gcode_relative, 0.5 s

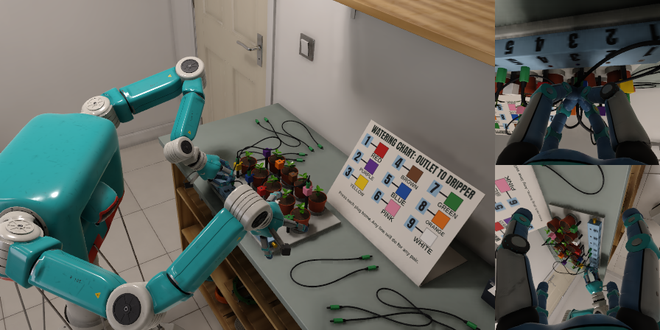R 603 -138 249, 25 60 -76, -96 24 -12, 126, tips 0 -73 123, 72 0 123, 0 72 123, -72 0 123. L 456 234 89, 66 30 -69, -74 44 -52, 1, tips 0 6 119, 5 0 118, 0 -8 121, -10 0 121. Base. Camera 604 -938 1003, -6 81 -59, 100 8 0

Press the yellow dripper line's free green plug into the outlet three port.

T2 G91 G1 X-4.0 Y-2.9 Z-8.1 A1.0 B-9.5 C-0.1 S0.0
